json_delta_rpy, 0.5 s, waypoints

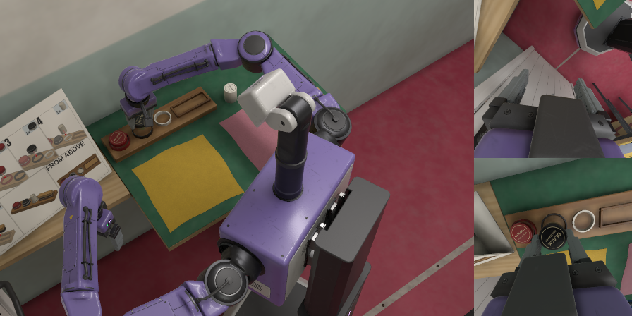R 627 -137 914, 18 -8 -98, -39 -92 0, 52. L 428 262 1004, 0 0 -100, -98 -20 0, 94. Base. Camera -259 654 2368, 32 -47 -82, -84 -54 -2

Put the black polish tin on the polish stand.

{"right": {"position": {"x": 4.6, "y": -3.7, "z": -41.7}, "rotation": {"roll": 0.1, "pitch": -0.1, "yaw": 0.1}, "grip": 0.45}, "left": {"position": {"x": 0.2, "y": -0.1, "z": 0.0}, "rotation": {"roll": -0.1, "pitch": 0.0, "yaw": 0.0}}}
